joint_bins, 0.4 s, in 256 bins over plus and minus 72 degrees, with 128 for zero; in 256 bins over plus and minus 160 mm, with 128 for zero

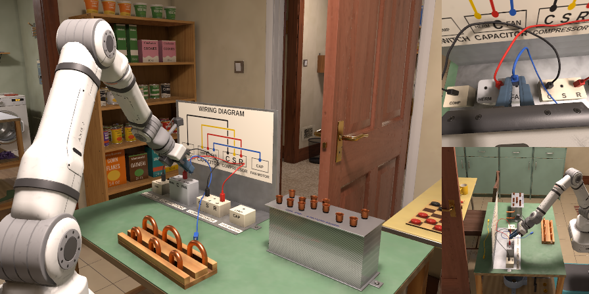R joints -36 28 105 -74 24 98, 635 310 946, 71 2 -70, 3 -100 0, 11. Torso joints 423. Base. Camera -118 -631 1296, 67 70 -23, 72 -69 -1

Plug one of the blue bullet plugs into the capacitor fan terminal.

128 131 129 120 127 137 1 128 128 128 128
